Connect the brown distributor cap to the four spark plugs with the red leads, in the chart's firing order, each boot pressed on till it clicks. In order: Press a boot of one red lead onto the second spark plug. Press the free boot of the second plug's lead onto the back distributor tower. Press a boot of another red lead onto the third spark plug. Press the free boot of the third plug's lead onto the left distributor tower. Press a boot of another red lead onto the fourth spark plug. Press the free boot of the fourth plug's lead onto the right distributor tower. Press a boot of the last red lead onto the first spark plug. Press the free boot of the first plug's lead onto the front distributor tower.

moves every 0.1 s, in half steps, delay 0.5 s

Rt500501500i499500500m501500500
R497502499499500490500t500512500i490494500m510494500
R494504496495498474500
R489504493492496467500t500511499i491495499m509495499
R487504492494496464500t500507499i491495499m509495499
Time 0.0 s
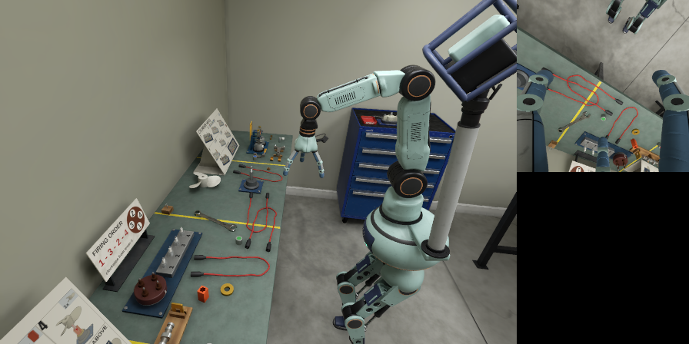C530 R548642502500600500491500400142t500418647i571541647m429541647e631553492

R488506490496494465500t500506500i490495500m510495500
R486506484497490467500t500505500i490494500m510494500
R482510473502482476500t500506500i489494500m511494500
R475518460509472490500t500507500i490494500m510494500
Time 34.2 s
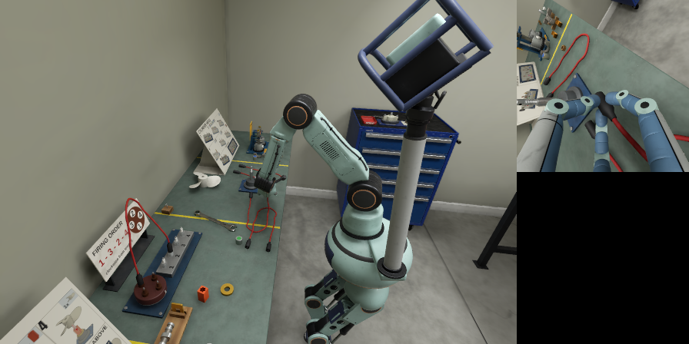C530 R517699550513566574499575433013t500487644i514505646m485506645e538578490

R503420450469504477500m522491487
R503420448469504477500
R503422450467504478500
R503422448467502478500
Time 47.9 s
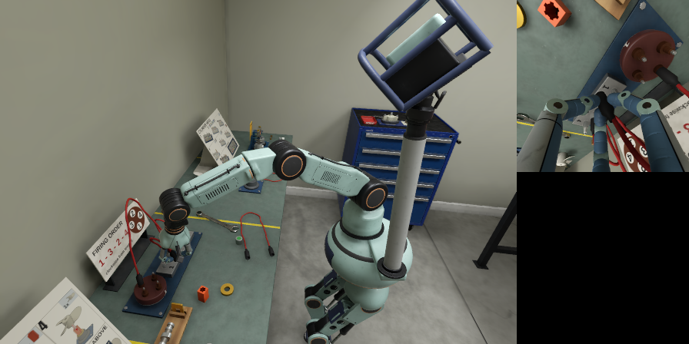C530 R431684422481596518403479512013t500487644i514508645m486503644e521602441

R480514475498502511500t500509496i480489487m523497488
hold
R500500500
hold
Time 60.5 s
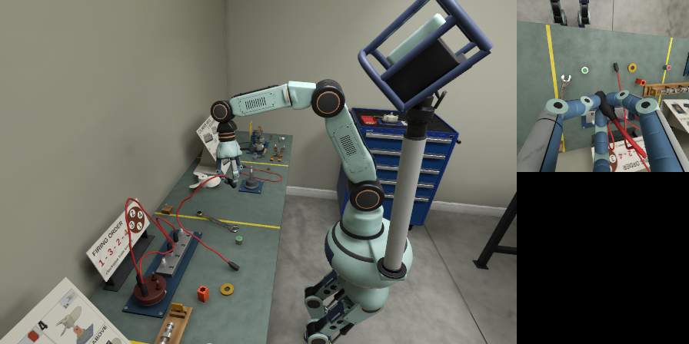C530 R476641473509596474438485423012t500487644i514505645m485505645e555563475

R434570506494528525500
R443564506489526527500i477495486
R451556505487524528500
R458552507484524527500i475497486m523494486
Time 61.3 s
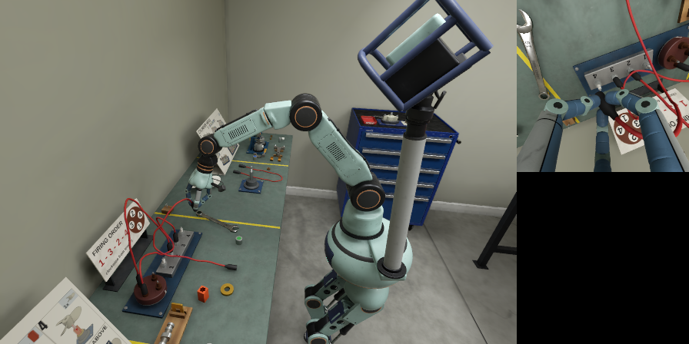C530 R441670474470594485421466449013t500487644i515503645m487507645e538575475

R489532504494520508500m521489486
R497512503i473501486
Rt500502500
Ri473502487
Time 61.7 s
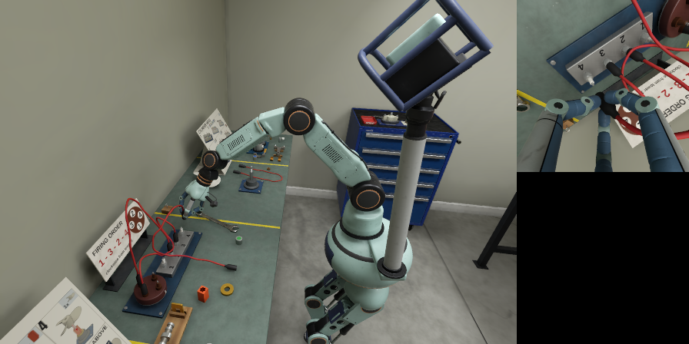C530 R430681475449584483422447469012t500488644i516502644m488509645e534579477

hold
Rt500502499m522491486
hold
R498502501496500495500
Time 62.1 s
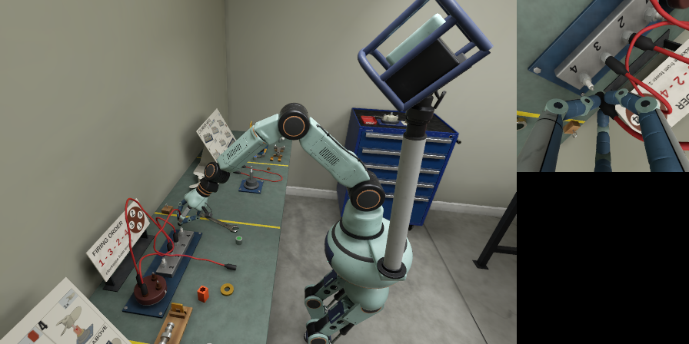C530 R427688476441580487422440482012t500488644i515502644m487508645e531582476

R497508503488500483500i475498486m524494485
R498512505487500477500i476494486m526497486
R499514504i478490486m526500487
R501514502499500496500i481487486m525503488
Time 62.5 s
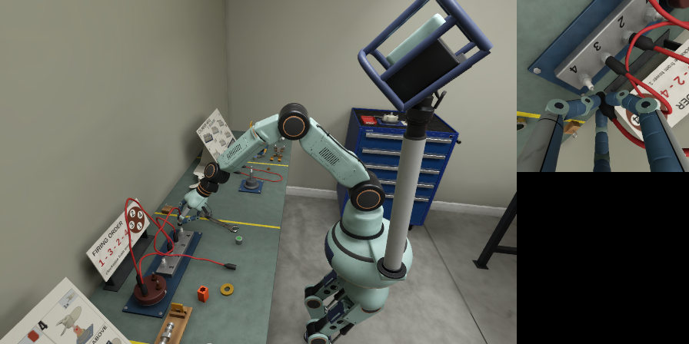C530 R427688476441580487422440482012t500488644i514505644m485505645e531583476

R502516499i481485486m525505488
R500520500i481484486m525506489
R500526500i481484485m525507489
R499530496
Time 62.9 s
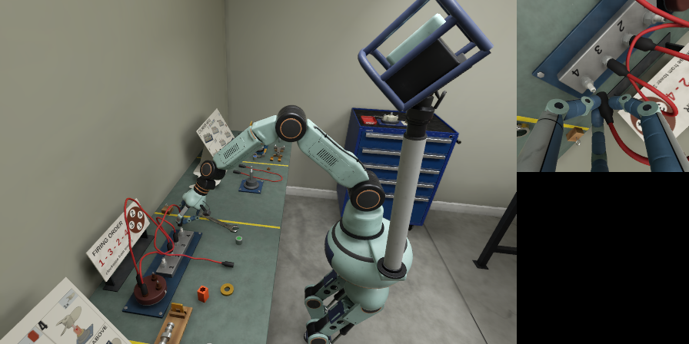C530 R427690476450584482416447486012t500488644i510512645m485499643e528585478

R498530494m524506489
R496530495i475489484
R496536495m520501490
R495534493
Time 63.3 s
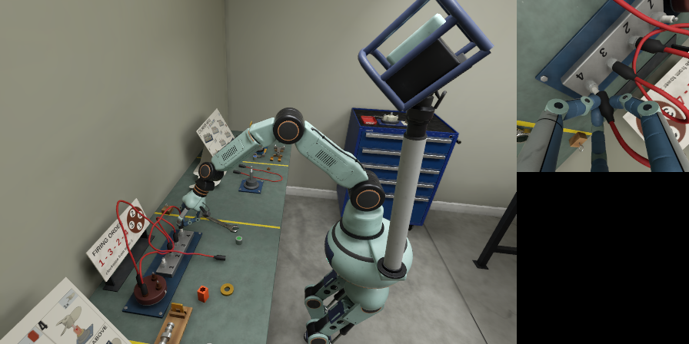C530 R427693476451585482416448486012t500488644i512511645m487498642e527587478

R495530493t500507496i476491488m513492493
Rm514491493
hold
hold
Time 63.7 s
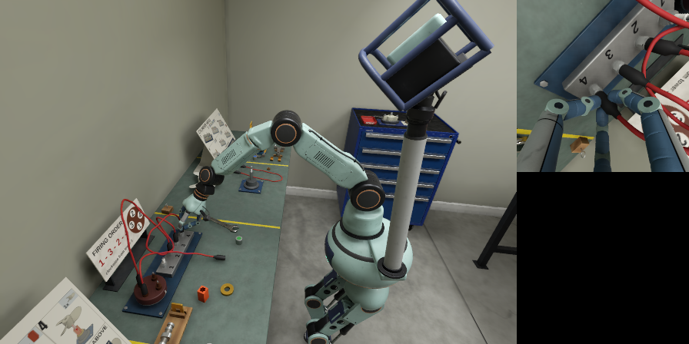C530 R427698477451585482416448486011t500489644i518506646m490505642e525590479

hold
hold
R496508495t500503499i485495493m510495495
R498498494t500501500i496499499m503499499
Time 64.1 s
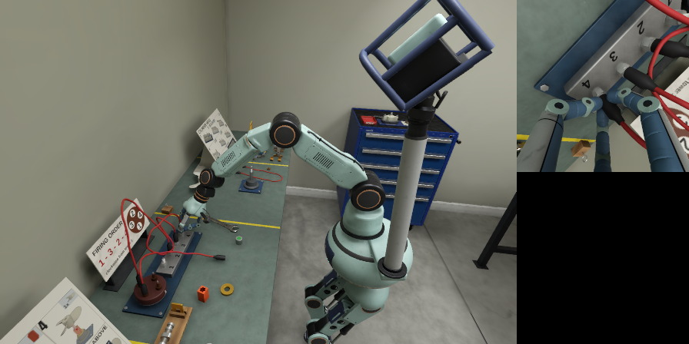C530 R427701477450585481416448486010t500491641i517505645m489505642e524592479

R499494496t500499500i501501500m499501500
R501492496t500497500i503502500m498502500
R501490497t500493500i505504500m495504500
R504488499t500488502i505506500m493507501
R510480503t500488504i503506501m491508503
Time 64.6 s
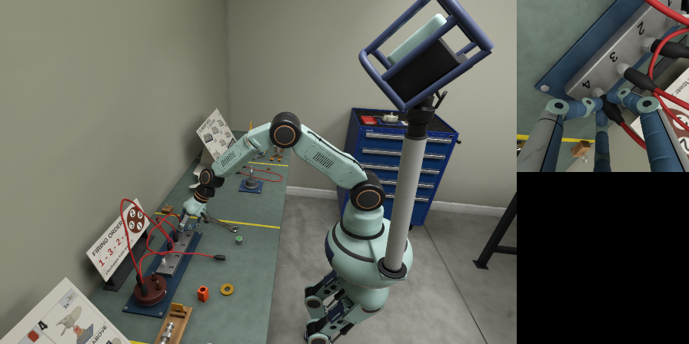C530 R427700477451585481416448486010t500491642i517504645m488505643e524591479

R517470507i501505501m494505503
R525456510t500495503
R531448510499500498500
R535444498499498490500
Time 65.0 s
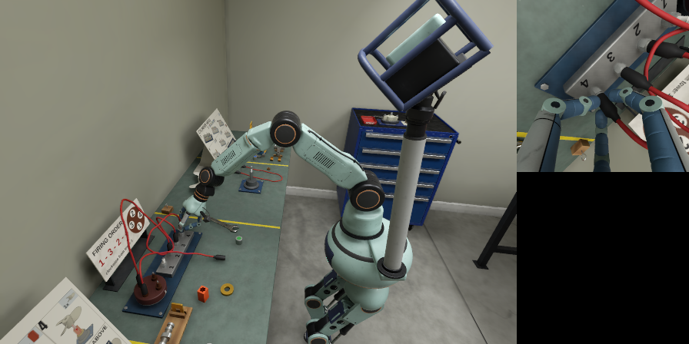C530 R427698476451585481415448486023t500483642i522508646m483508644e525590479

R538450480500498481500
R535468468501498472500
R533486463502498465500
R530500460504500463500
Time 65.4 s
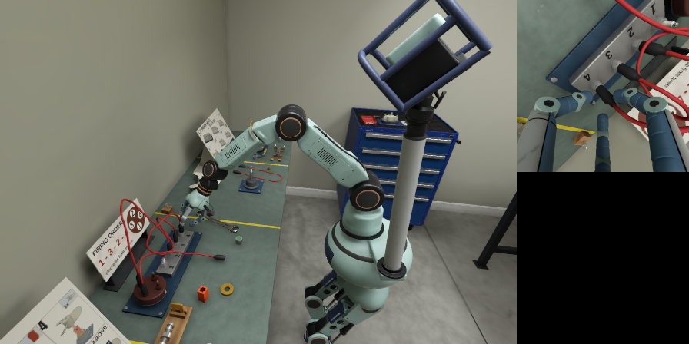C530 R432689478451585481415448486036t500474647i523512647m477513647e531582479

R528504460506500464500
R528506460507500466500
R528510460509502465500
R528514460509502465500
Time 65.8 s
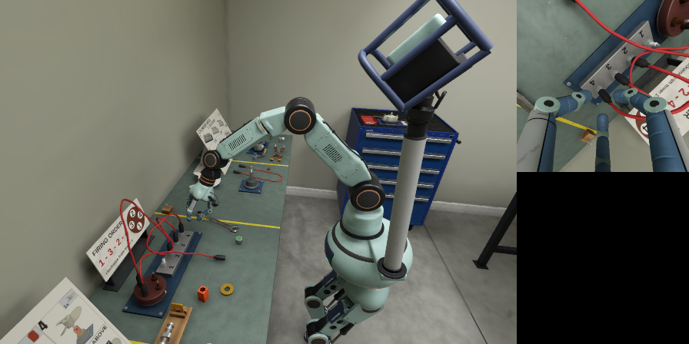C530 R440682473465592481409462485036t500474647i523513647m477513647e535578477

R526516459509502465500
R524518462509502465500
R525522463509502467500
R524528466511502466500
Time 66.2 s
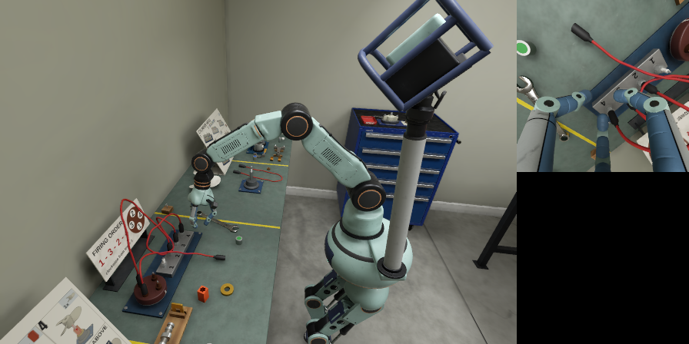C530 R447683465491599485402488484036t500474647i523513647m477513647e532581472

R523534469511502466500
R520542474511504466500
R518546479510504469500
R514550486510502473500
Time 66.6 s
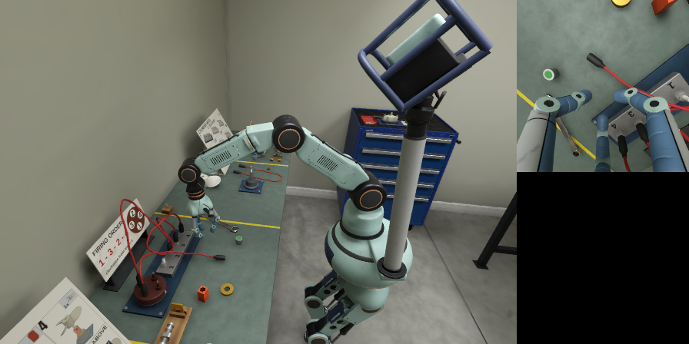C530 R454686456517598493402516486036t500474647i523513647m477513647e525589466

R510546492508502480500
R507530495
hold
hold
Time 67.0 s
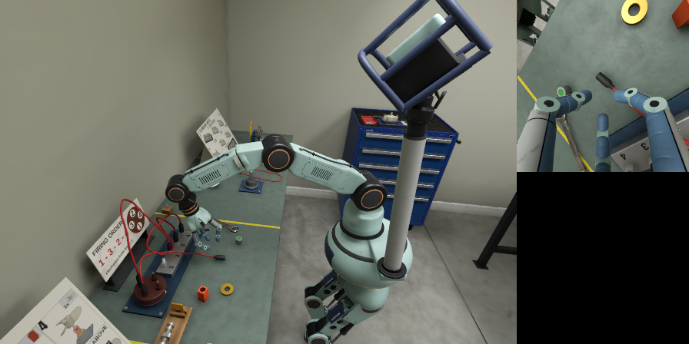C530 R459694450541591500409541491036t500474647i523513647m477513647e516604461

hold
R515518501
R530534502499500498500
R522540503
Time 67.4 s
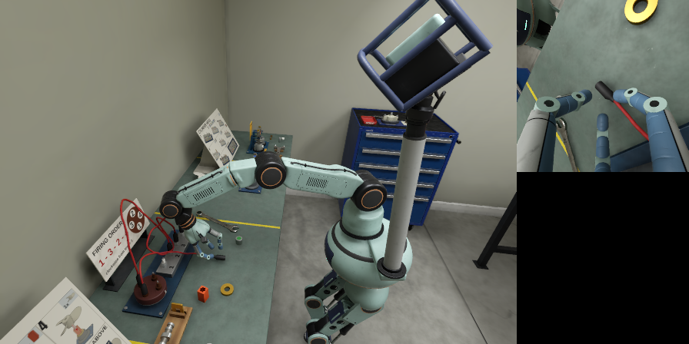C530 R462702448551586504414551494036t500474647i523513647m477513647e511618458

R507536502
R500522500
R500508500
hold
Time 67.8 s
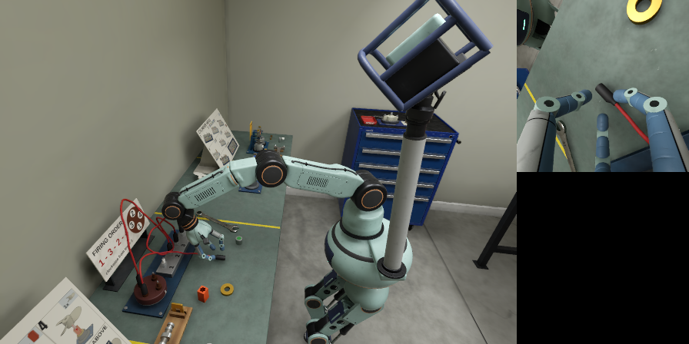C530 R464704449551586504414551494036t500474647i523513647m477513647e511617458

hold
R498502501t500507500i495497500m505497500
Rt500513500i489494500m510494500
R500502500m511494500
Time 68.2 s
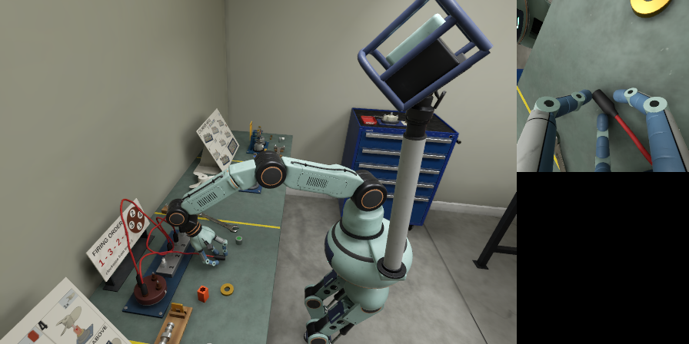C530 R466710449552585504415552494036t500474647i523513647m477513647e511618458

Rt500503499i496498499m503498499
R499502498t500503497i495497496m505498497
Ri494497495m505498496
Rt500510497i489494495m510495496
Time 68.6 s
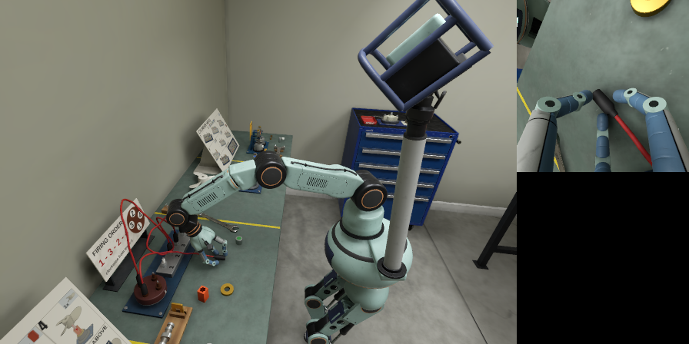C530 R466711449552585504415552494031t500477647i521512647m479512647e511618458

Rt500510497i489495496m511495496
Ri488494495m512494495
Rt500510496i487494494m513493494
Rt500510495i485494493m514493493
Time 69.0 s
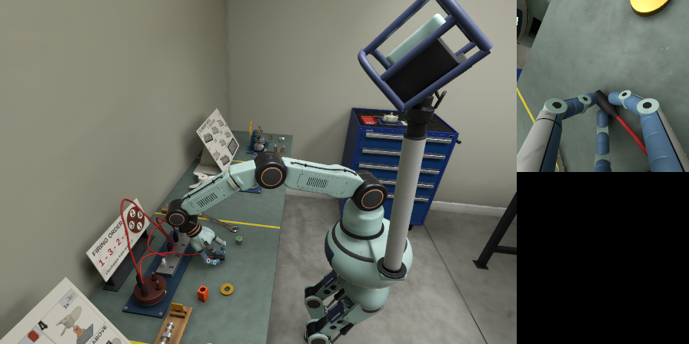C530 R466711449552585504415552494019t500483646i516508646m484509646e511619458

Rt500511494i484493492m515493492
Rt500512495i483493492m516492492
Rt500512494i483493491m517492491
Rt500512494i482492490m518491490
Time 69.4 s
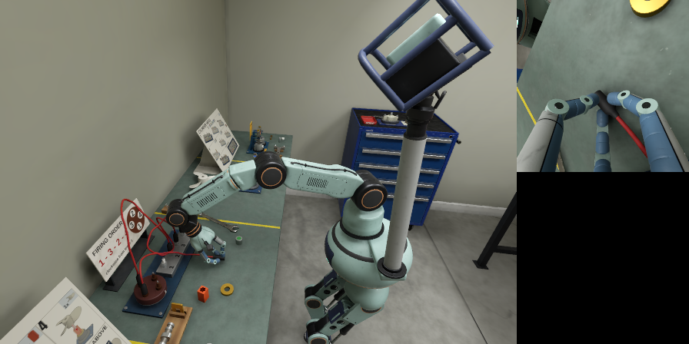C530 R466711449552585504415552494016t500485646i515507646m485508646e511619458

R498488501499500503500t500513494i480492489m520491489
R495470498498498505500t500514493i479492488m521491488
R489456493494496513500t500508496i481493490m519492490
R483452489487496522500t500506497i482494491m518493491
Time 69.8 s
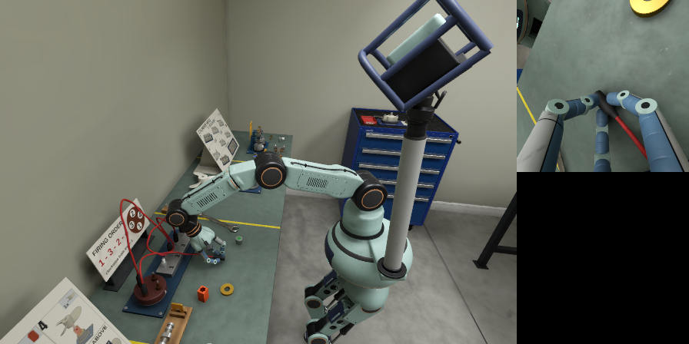C530 R466710449552585504415552494014t500486646i514506646m485507646e511619458

R480456486482494528500
R475462483481492530500m518493490
R472468482481492530500
R470472481481492530500
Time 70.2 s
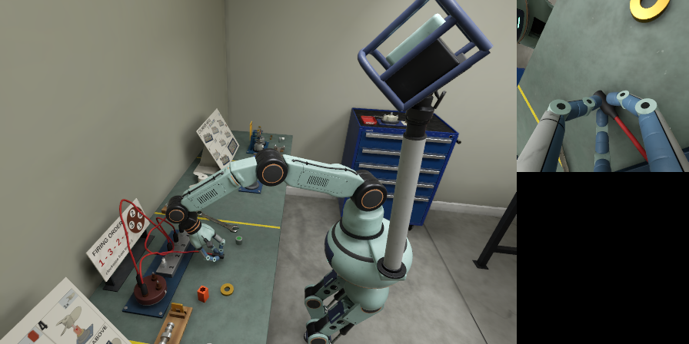C530 R465706448549587503413550492012t500490644i514506646m485507646e512616458

R467474480483490529500t500505498i481495490m519493490
R467478478484490531500
R466480476484490531500
R467482478484490531500t500507497i479494489m521493489
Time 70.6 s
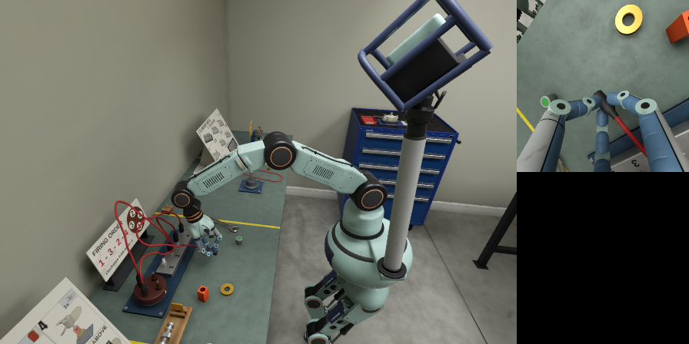C530 R459697445530595493406529482012t500490644i514507646m485508646e517602460

R467484478484490531500t500505498i481495491m519494490
R464484477484488533500t500506497i479495489m521493489
R463486475486488533500t500507497i478494488m522493488
R464486477488490532500t500508496i477493487m523492487
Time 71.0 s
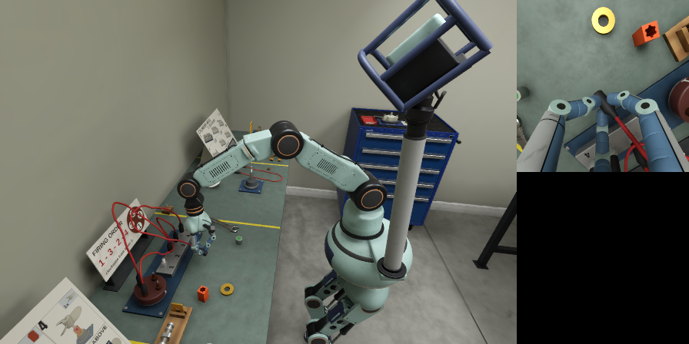C530 R452692440509598482404504473012t500489645i514507646m485508646e523593461

R463488475489490534500t500503499i482496491m518495491
R461488474489490534500
R461490474491492533500t500504498i480495490m520495490
R458490472491492535500t500505497i479495489m521494489
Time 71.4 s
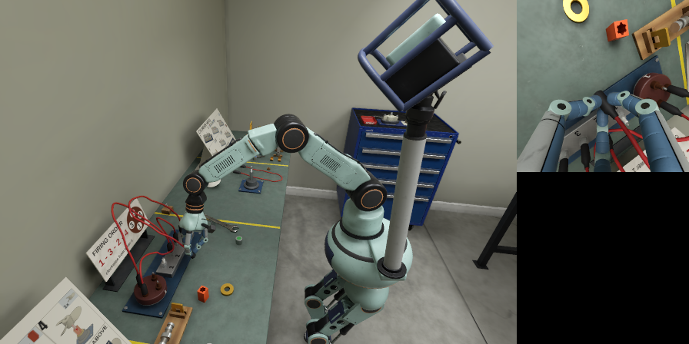C530 R443689434488595470409477466012t500490645i514507647m485508647e526587462

R458492472493492534500i480495489
R460492472495494534500t500504498m520494489
R463496473496494531500i479495489m521494488
R463500475499496526500i477494488m523493487
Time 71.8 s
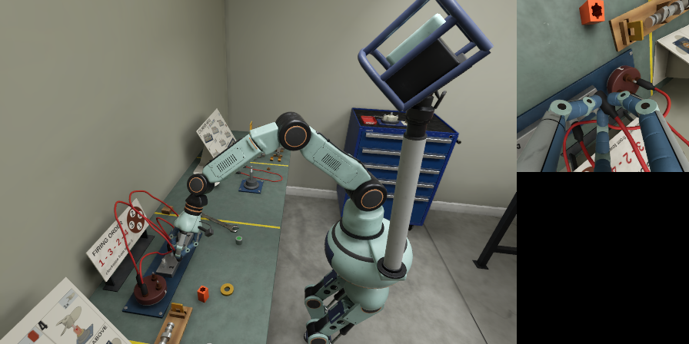C530 R434686428468586461420453463013t500490645i514508647m485508647e528586462

R464508477499498522500i478495488
R469516479500502517500t500503499i480496490m521495489
R478514487501502510500t500504498i478495488m522494487
R492506494t500501500i482497491m518496491
